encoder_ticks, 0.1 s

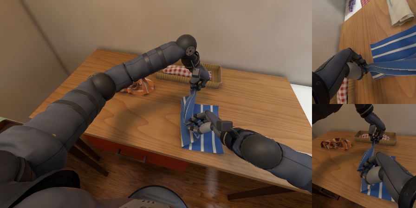R joints 43 54 -67 143 25 -59 100, 389 -42 964, 0 65 -76, 100 3 2, 1, tips 17 42 122, 20 59 125, 4 58 125, -13 54 122, -27 55 109. L joints 69 11 -63 75 67 -77 -14, 591 -38 962, 0 15 -99, -38 92 14, 0, tips 15 -41 123, 20 -56 125, 4 -56 125, -12 -51 122, -28 -53 110. Torso joints 703. Base. Head 15 52. Camera 123 19 1407, 60 16 -79, 26 -97 0
2537,2664,1287,3675,2331,1372,3184,1,17,42,122,20,59,125,4,58,125,-13,54,122,-27,55,109,2835,2176,1335,2904,2810,1177,1893,0,15,-41,123,20,-56,125,4,-56,125,-12,-51,122,-28,-53,110,703,0,0,2048,2218,2639

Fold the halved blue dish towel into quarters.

2489,2725,1296,3658,2311,1488,3184,0,18,62,112,20,43,119,4,51,122,-13,53,121,-27,55,109,2837,2145,1321,2873,2789,1184,1902,0,19,-66,111,20,-42,119,5,-49,122,-12,-51,122,-28,-53,110,703,0,0,2048,2218,2640
